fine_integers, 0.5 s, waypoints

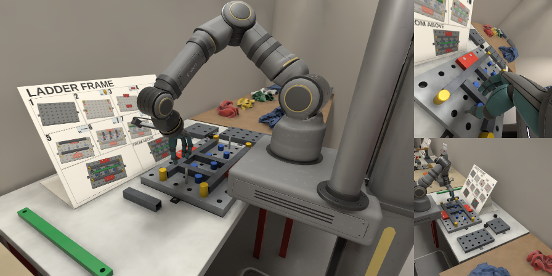R 351 138 86, 1 -1 -100, 1 -100 1, 34, tips 13 16 105, 20 63 106, 6 63 105. Base. Camera -10 613 388, 46 -81 -37, -86 -51 3
35085,13763,8602,31300,134,96,3396,1272,1621,10454,1966,6289,10555,555,6267,10540,0,0,0

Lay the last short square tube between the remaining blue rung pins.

39909,24780,2891,31398,424,133,3409,1286,1534,10455,1963,6296,10553,555,6251,10537,1,18,-1
